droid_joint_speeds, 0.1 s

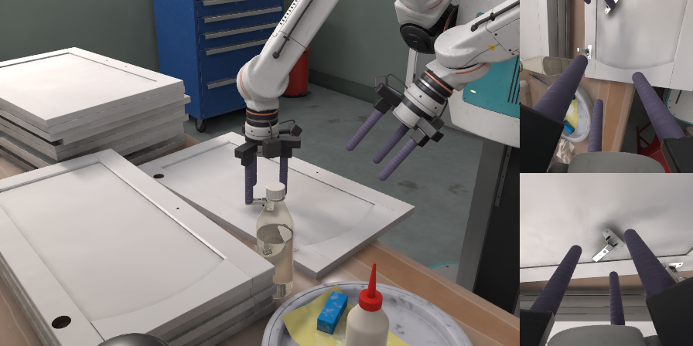R joints 140 -11 -11 109 39 -41 -60, 568 -269 61, 1 -1 -100, -72 70 -1, 74. L joints 137 20 57 134 60 46 36, 468 -66 177, 46 -36 -82, -88 -34 -34, 78. Torso joints 609. Camera 1198 503 610, -56 -69 -45, -78 63 -1

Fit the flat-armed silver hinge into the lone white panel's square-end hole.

[-0.01, 0.00, 0.01, 0.01, 0.00, 0.03, 0.00, 0.36, 0.00, 0.01, 0.00, 0.01, -0.01, 0.00, 0.00, 0.30, 0.000]
